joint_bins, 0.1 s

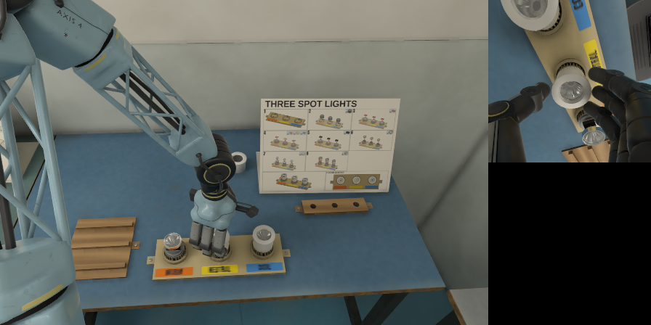R joints -16 39 -45 134 59 30 128, 474 -182 88, -1 -1 -100, -90 43 1, 63, tips 0 -42 176, 30 35 178, 0 45 178, -30 34 177. Torso joints 541. Base. Camera -16 -194 873, 69 -7 -72, -8 -100 2

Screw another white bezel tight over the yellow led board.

134 125 137 128 121 122 98 133 128 130 128 128 128 128 128 128 128 128 128 128 128 128 128 128
